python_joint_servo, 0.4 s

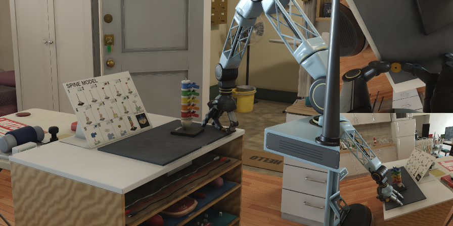R joints 1 38 -10 112 12 30 -13, 671 -90 14, 2 0 -100, 99 -11 2, 22, tips 0 -25 157, 30 116 164, 0 20 159, -30 117 163. Torso joints 476. Base. Camera -864 1511 638, 75 -62 -24, -64 -77 0
arm.servo_j([0.010, 0.664, -0.172, 1.949, 0.215, 0.525, -0.219])
arm.gripper.move(0.022)
arm.move_thumb(0.000, -0.025, 0.157)
arm.move_index(0.030, 0.116, 0.164)
arm.move_middle(0.000, 0.020, 0.159)
arm.move_ring(-0.030, 0.117, 0.163)
torso.move(0.476)
base.move(0.000, 0.000, 0.000)

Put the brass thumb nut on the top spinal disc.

arm.servo_j([0.004, 0.660, -0.179, 1.949, 0.221, 0.529, -0.224])
arm.gripper.move(0.007)
arm.move_thumb(0.000, -0.020, 0.156)
arm.move_index(0.030, 0.106, 0.170)
arm.move_middle(0.000, 0.014, 0.157)
arm.move_ring(-0.030, 0.106, 0.170)
